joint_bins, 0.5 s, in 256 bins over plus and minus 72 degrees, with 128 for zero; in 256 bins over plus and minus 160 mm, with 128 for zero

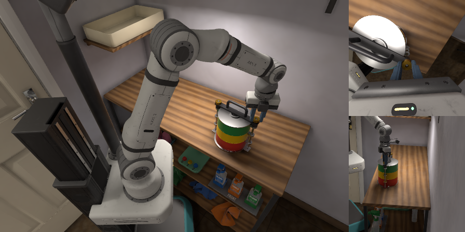R joints -22 20 103 0 57 -57, 526 193 217, 0 0 -100, 98 -18 0, 25. Torso joints 433. Base. Camera 236 -379 810, -5 72 -70, 100 0 -7

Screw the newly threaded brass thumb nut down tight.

128 128 128 129 128 227 30 128 128 128 128
